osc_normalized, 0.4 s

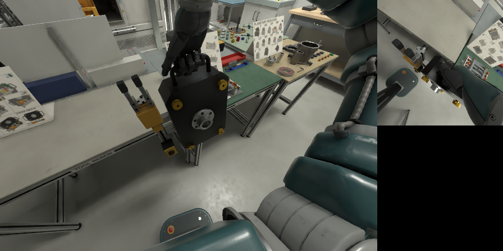R 382 -111 1241, -55 -8 -83, 81 19 -55, 0, tips 55 100 78, 23 53 66, 5 49 62, -13 47 59, -28 43 66. Base. Head -17 52. Camera 131 -29 1421, 58 -17 -79, -29 -96 0

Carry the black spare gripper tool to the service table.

[0.007, 0.001, 0.001, 0.000, 0.000, 0.000, 1.00, 0.000, 0.000, 0.000, 0.000, 0.000, 0.000, 0.000, 0.000, 0.000, 0.000, 0.000, 0.000, 0.000, 0.000, 0.000, -0.058, -0.412, -0.131, 0.000, 0.000]
